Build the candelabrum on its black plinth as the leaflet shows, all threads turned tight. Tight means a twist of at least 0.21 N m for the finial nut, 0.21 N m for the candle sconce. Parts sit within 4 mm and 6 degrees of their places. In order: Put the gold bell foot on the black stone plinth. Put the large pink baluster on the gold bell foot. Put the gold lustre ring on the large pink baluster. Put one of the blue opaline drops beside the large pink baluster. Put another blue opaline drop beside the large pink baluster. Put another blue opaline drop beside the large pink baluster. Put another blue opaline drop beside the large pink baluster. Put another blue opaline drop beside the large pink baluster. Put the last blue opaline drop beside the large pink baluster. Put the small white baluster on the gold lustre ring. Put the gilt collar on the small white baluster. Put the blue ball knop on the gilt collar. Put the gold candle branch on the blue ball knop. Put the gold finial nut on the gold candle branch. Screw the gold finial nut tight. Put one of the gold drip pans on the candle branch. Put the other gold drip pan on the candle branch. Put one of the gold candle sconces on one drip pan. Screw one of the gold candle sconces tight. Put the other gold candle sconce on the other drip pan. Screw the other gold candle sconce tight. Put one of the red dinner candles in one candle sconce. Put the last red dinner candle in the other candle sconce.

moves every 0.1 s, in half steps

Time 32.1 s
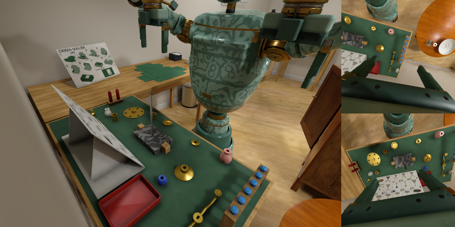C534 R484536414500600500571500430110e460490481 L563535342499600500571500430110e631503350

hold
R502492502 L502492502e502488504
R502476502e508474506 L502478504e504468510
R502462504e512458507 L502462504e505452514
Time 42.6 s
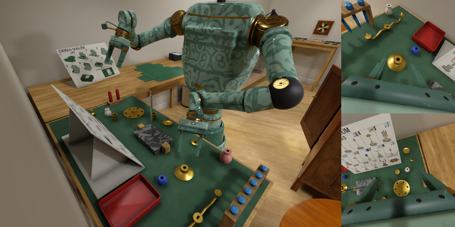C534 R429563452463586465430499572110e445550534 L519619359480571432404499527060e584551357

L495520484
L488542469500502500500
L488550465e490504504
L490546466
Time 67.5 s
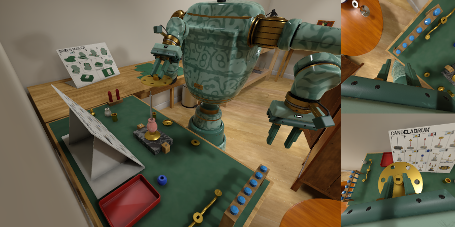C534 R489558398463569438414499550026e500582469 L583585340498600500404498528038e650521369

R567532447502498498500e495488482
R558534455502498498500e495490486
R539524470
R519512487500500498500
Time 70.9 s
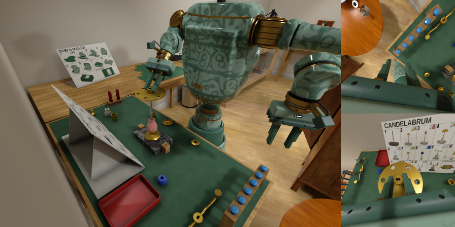C534 R481572398462570440414498551026e484583479 L583585340498600500404498528038e650521369

R500520502
R500510500
hold
hold
hold
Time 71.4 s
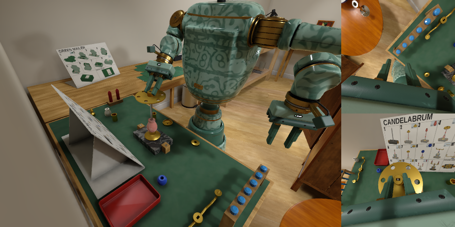C534 R481574398462570440414498551026e482583481 L583585340498600500404498528038e650521369

R500520502
R500546500
R498566500
R498576500
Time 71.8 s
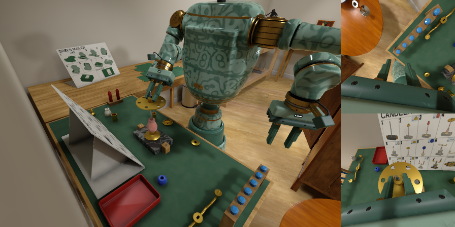C534 R481584398462570440414498551026e479584487 L583585340498600500404498528038e650521369

R500582500
R500576500
R500560500
R500542502
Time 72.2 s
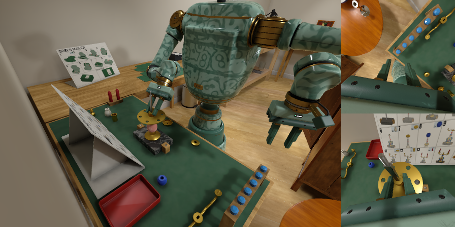C534 R481600398462570440414498551026e476585494 L583585340498600500404498528038e650521369

R500522500
R500510500498500500520
hold
hold
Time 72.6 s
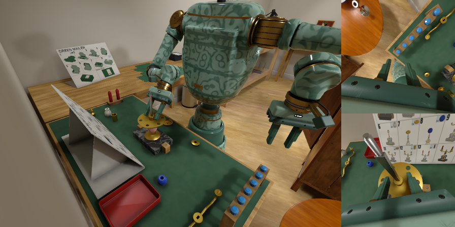C534 R481604398462570439414498551046e476585495 L583585340498600500404498528038e650521369

hold
hold
hold
R509480516
R513462529502500500523 L500498500500500498500
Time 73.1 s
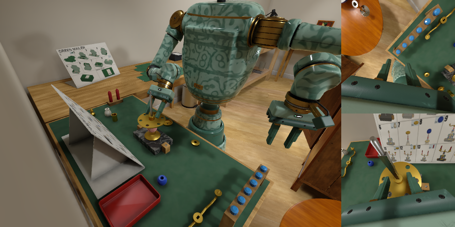C534 R482601400463570439414498551046e476586496 L583585340498600500404498528038e650521369

R508462538
R496472544504500500500
R471488555506500498500
R447504565510500494500
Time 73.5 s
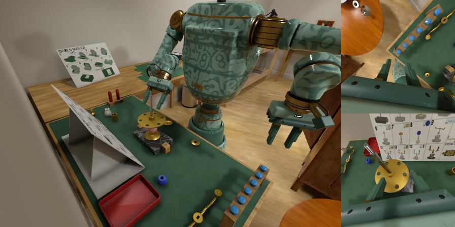C534 R479596411464573442414498551069e475586502 L583585340499600500404499528038e650521369

R431508563512500491500
R421508560514500491500e457474560
R417510556512500493500e459470562
R417512556508500496500e459464568
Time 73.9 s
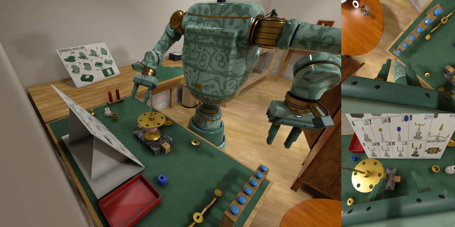C534 R461599424468580448414498550069e465581516 L583585340499600500404499528038e650521369

R417514556e466460574
R419514556502500500500e474458573
R419514558
R419514558
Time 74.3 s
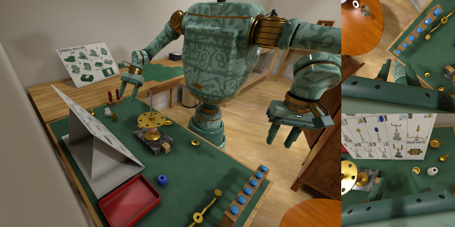C534 R443602436469581450414498550069e459572533 L583585340499600500404499528038e650521369

R417514556
R419514556502502500500 L500504502
R419512556 L500526502
R423514554e496464542 L502550500
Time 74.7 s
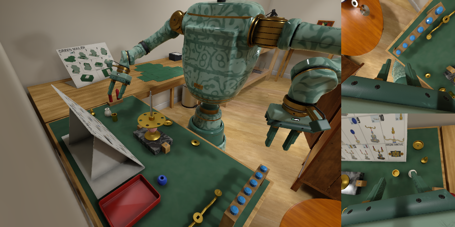C534 R425605449469581451414498551069e456561545 L583589340499600500404499528038e650521368

R432512547e499474530 L502558500
R448508537 L500556500
R469504524 L500538502
R487502511 L500516502
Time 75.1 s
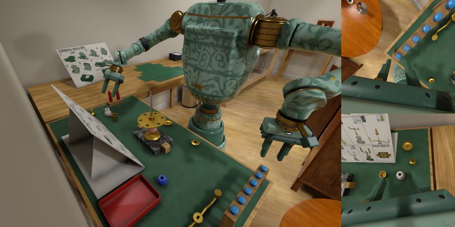C534 R415607455469581451414498551069e455556551 L583599340499600500404499528038e648522367

hold
hold
hold
hold
L500526502500498500500
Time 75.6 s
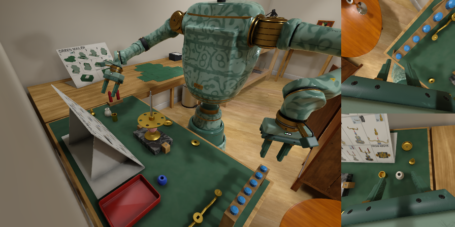C534 R415607456469581451414498551069e455556551 L583601340499600500404499527038e648522367

L498554504
L498564502
L500556502498500502500
L500536502
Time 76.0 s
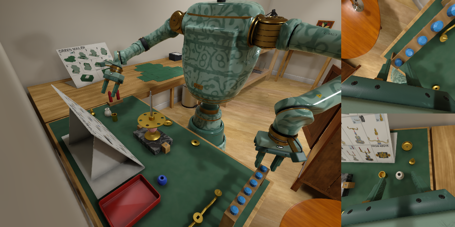C534 R415607455469581451414498551069e455556551 L583614341499600500404499527038e644524364

L500514502
hold
hold
L500500500
L500502500
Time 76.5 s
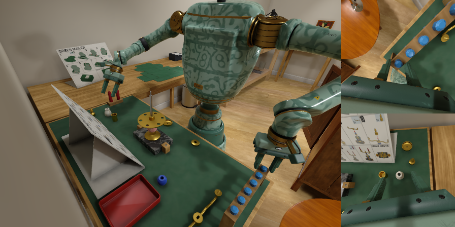C534 R415607456469581451414498551069e455556551 L583615341498600499404499527038e643524363

L502504500
L502506500
L500506500
L500500500
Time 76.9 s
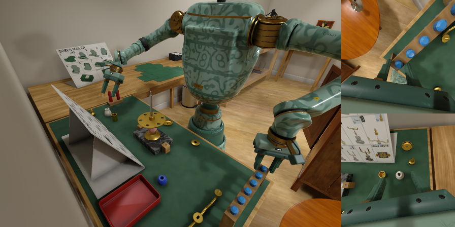C534 R415607456469581451414498551069e455556551 L583615341498600499404499527038e643524363

hold
hold
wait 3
L500498502
L500498502500498498462
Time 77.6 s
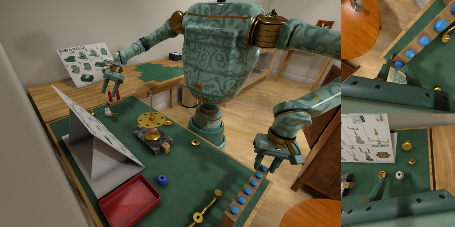C534 R415607455469581451414498551069e455556551 L583615341498600499404499527038e643524363

hold
L500498500
hold
hold
hold
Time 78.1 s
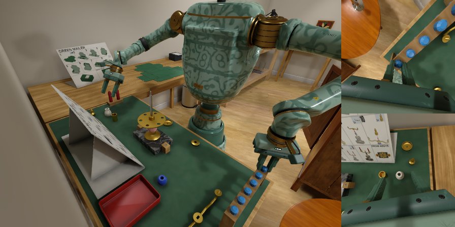C534 R415607456469581451414498551069e455556551 L583615341499600499403500526020e643524363

L500470500500502502500
L500438500
L502414502
L500404502
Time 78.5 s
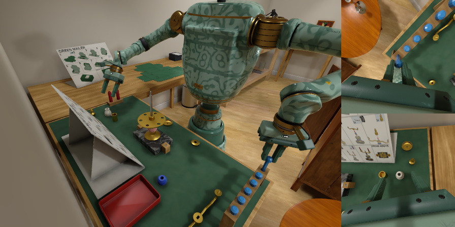C534 R415607456469581451414498551069e455556551 L583600341498600499404498527020e647522366

L492416506502498498500
L479438515504496498500
L456456534506492498500
L434472551508490498500
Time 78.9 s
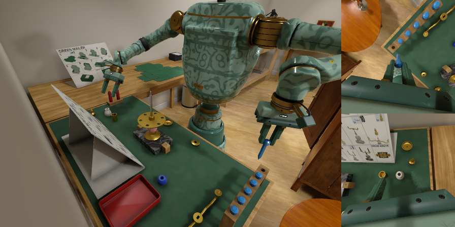C534 R415607456469581451414498551069e455556551 L576588347499600502403499522020e647521366

L421478562508488498500
L417478566508488500500
L417478566508488500500e426486460
L417478566510488500500
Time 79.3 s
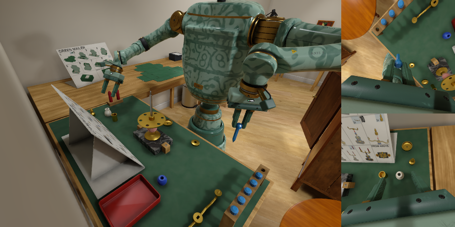C534 R415607455469581451414498551069e455556551 L557583361500600507401499513020e632520356

L417478564510486500500
L417478564508486500500
L417478564508488502500
L417478566508488502500e405478487
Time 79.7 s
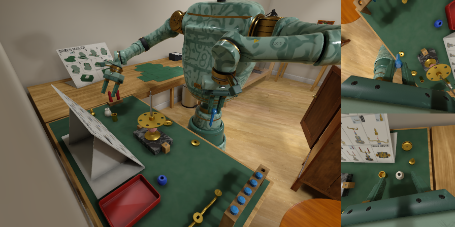C534 R415607455469581451414498551069e455556551 L538578376499599514400499503020e611517350

L417478568508486502500
L417482566508486502500
L417488568508486502500
L417494570506484502500
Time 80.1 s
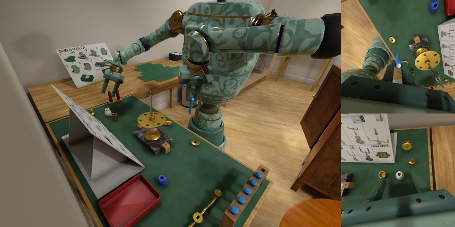C534 R415607455469581451414498551069e455556551 L520575391498598519400500492020e589513350

L419500572504484502500
L421506574502482504500
L421512574500480504500
L421516568500478502500
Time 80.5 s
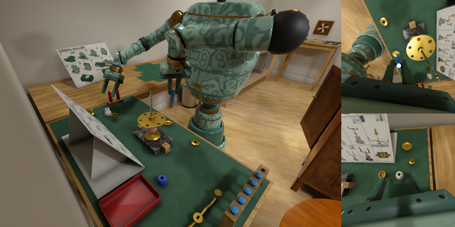C534 R415607456469581451414498551069e455556551 L502577407495598519403499478020e567512356

L421516556496474500500
L420514540492470500500
L429512515490466498500
L440508495488466497500
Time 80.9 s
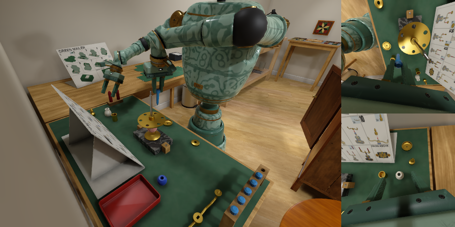C534 R415607456469581451414498551069e455556551 L486580414494599512410500455020e550511366

L449504482488468497500
L453502476488468495500
L457504476488468493500
L461502480490472494500
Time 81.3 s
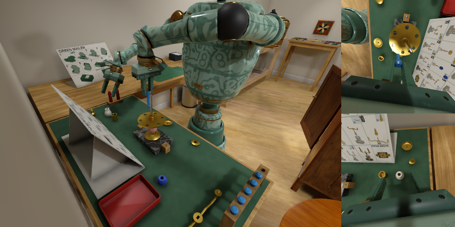C534 R415607456469581451414498551069e455556551 L476581410497600502424499435020e541509375

L475500487494482496500
L490500492496492498500
L496500496
hold
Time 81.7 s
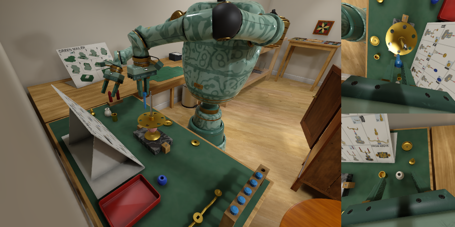C534 R415607456469581451414498551069e455556551 L473581409498600500428499431020e538509379

L500500500
L500500500500498500500
hold
L502498500
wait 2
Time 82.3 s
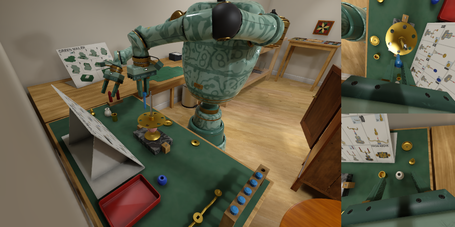C534 R415607456469581451414498551069e455556551 L473581408499600500428499430020e538509379

hold
hold
L502514498
L502528496500502498500e496512502
L500528496
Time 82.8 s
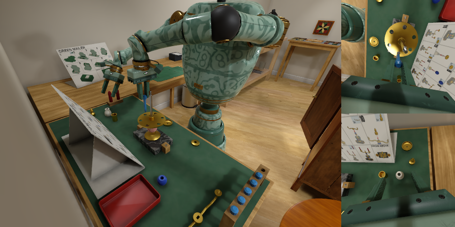C534 R415607456469581451414498551069e455556551 L473585408500600500428499431020e537511379

L500522498
L502520500
L502518500
L500510500
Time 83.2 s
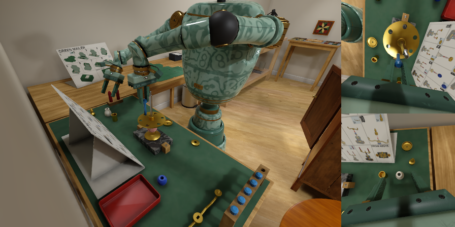C534 R415607456469581451414498551069e455556551 L473590408500600500428499431020e537514379

hold
hold
hold
L502518500
L502538500
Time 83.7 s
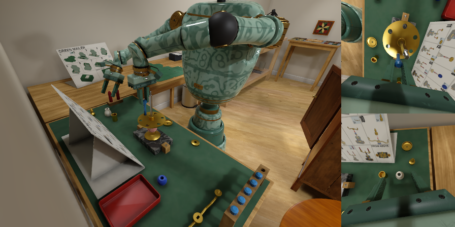C534 R415607456469581451414498551069e455556551 L473591408500600500428499431020e536515379

L500550500
L500554502
L502544502
L502530500
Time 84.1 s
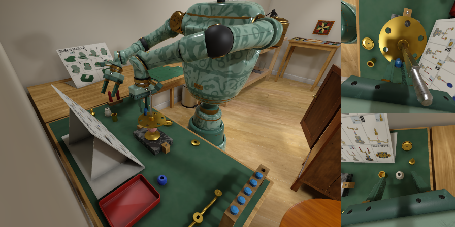C534 R415607456469581451414498551069e455556551 L473602408500600500428500431020e535522380

L500518500
L500510500500500500518
hold
hold
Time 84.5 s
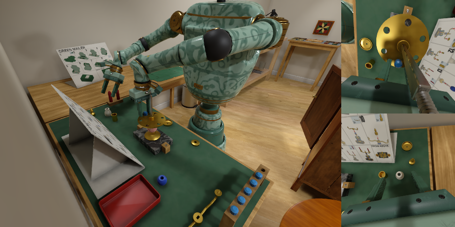C534 R415607456469581451414498551069e455556551 L473605408500600500428500431038e535524381

hold
hold
hold
L502470502500498500500
L506442504500496500500
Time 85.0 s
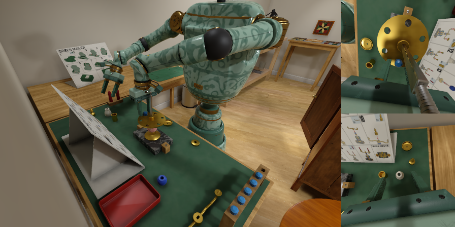C534 R415607455469581451414498551069e455556551 L473602408500600500428500430038e535523380

L523426513502488502500e513438483
L539418524502476502500
L553416527502470502500
L561424523504466502500
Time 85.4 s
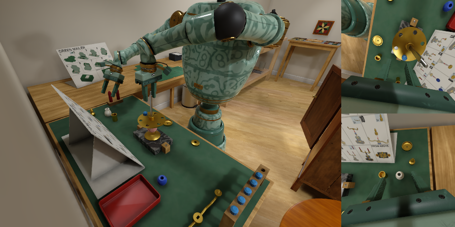C534 R415607456469581451414498551069e455556551 L480585412497600500440499420038e541507376

L570440503504466502500
L577458478502466500500
L580482452502470498500
L579502436502474498500
